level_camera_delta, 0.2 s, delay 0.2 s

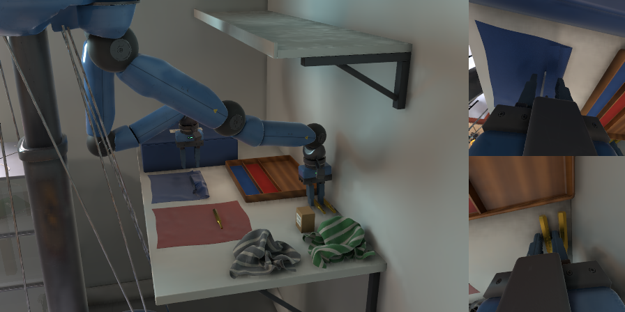R 255 692 1430, 7 100 1, 97 -7 23, 22. L -167 647 1653, 0 100 0, 97 0 22, 39. Base. Camera 709, 0 35 94, 100 1 0

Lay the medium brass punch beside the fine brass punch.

R500502500500500500495 L500500500 B500500500
